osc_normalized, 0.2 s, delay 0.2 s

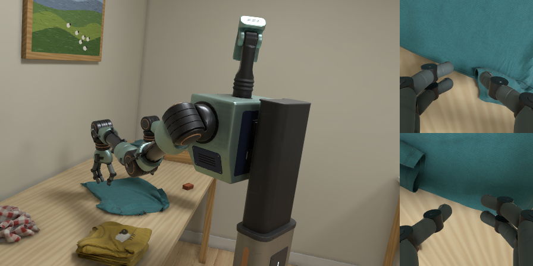R 659 -176 87, -1 -4 -100, 98 22 -2, 35, tips 0 -27 146, 12 26 147, -12 25 147. L 636 86 88, 1 -14 -99, -98 -20 1, 32, tips 0 25 145, 12 -24 146, -12 -24 146. Base. Camera -635 1000 646, 63 -75 -19, -74 -66 12

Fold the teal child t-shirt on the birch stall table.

[0.000, 0.000, 0.000, 0.000, 0.000, 0.000, 0.44, 0.000, 0.000, 0.000, 0.000, 0.000, 0.000, 0.000, 0.000, 0.000, 0.000, 0.000, 0.000, 0.000, 0.000, 0.000, 0.49, 0.000, 0.000, 0.000, 0.000, 0.000, 0.000, 0.000, 0.000, 0.000, 0.043, -0.287, 0.136]
